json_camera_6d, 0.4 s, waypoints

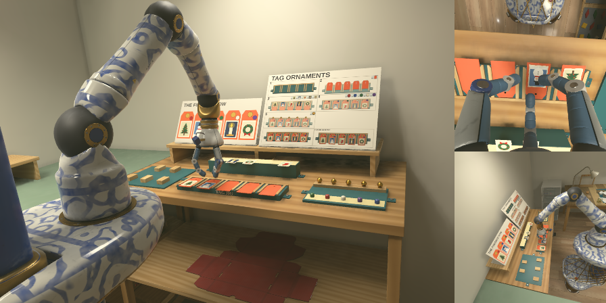R -55 71 1121, 3 99 10, -58 -7 82, 35, tips 0 -27 145, 21 12 144, -22 13 145. Base. Camera 1248, -9 -97 -24
{"arm": {"position": [-0.055, 0.071, 1.121], "rotation": [-0.818, 0.078, -0.570, -0.575, -0.067, 0.815], "gripper": 0.035, "thumb": [0.000, -0.027, 0.145], "index": [0.021, 0.012, 0.144], "middle": [-0.022, 0.013, 0.145]}, "base": [0.000, 0.000, 0.000]}

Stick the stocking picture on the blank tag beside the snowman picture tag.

{"arm": {"position": [0.037, 0.042, 1.138], "rotation": [-0.818, 0.079, -0.570, -0.575, -0.066, 0.816], "gripper": 0.050, "thumb": [0.000, -0.033, 0.147], "index": [0.028, 0.017, 0.147], "middle": [-0.029, 0.017, 0.147]}, "base": [0.000, 0.000, -0.001]}
